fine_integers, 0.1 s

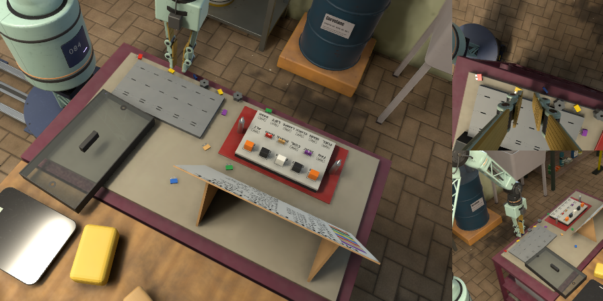R 608 -43 934, -4 -7 -100, 99 16 -5, 25. Base. Camera 1022 -716 1800, -16 47 -87, 89 44 8
60838,-4302,93378,20177,23849,-1168,2508,0,0,0

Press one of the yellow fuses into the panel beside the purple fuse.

58508,-3316,92678,23071,21340,-236,2510,13,-2,-1
